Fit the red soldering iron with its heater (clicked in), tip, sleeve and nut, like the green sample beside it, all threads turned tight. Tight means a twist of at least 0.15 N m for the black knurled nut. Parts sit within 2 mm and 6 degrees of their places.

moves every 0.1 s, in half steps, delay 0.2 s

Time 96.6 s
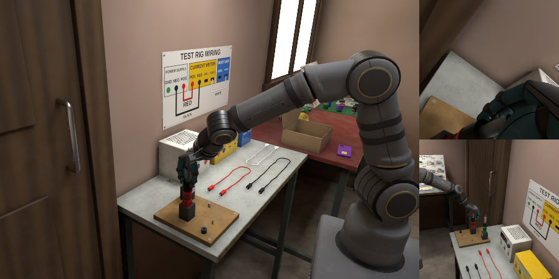C523 R491606428500600499445501584021t512523604i521556605m506556605e576523390

R501500496502622500500
R501500496502622498500
R501500496500622498500
R501500496500618500500
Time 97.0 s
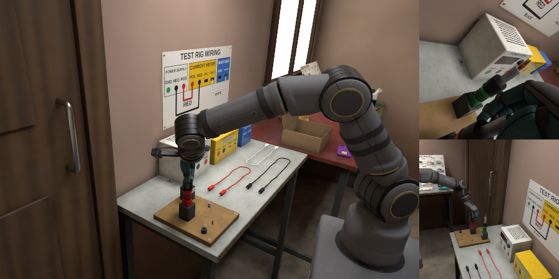C523 R491606428499600500517501598021t512522604i521556605m506555605e562532385

R503500496500598500500
R503500496500570498500
R503500496500538498500
hold
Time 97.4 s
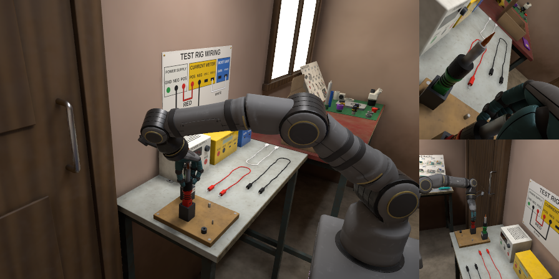C523 R491606428499600500578501563021t512522604i521556605m506555605e548546388

R503500496500504500500
hold
hold
R502500498500496500500t502506499i499497499m500497499
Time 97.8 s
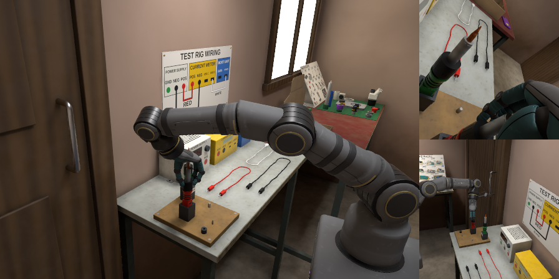C523 R491606428500600500587500549021t512522604i521556605m506555605e545551391

R502498498500488500500t501502500i500499500m500499500
R502498498500466500500t500499500i500501500m500501500
R501500496500442500500t500499500i500502500m500502500
R501500496500410500500t500498500i500502500m500502500
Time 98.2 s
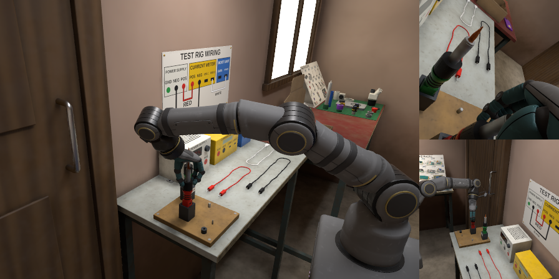C523 R491606428500600500585500552022t512521604i521556605m506556605e546551390

R501500496502386500500t500498500i500503500m500503500
R502498498502372500500i500502500m500502500
R503498496502368500500
R503498496500366500500m500501500
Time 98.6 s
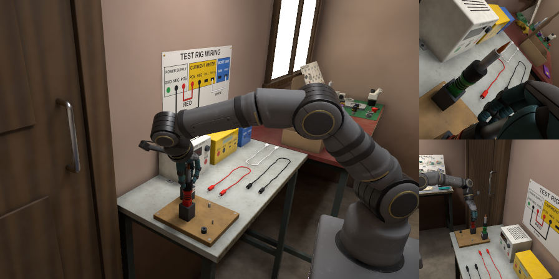C523 R491606428500600500543500590027t512519604i521559605m506559605e554539385

R501500494500366500500
R501500496500370500500
R501500494498374500500
R503498496500388502500
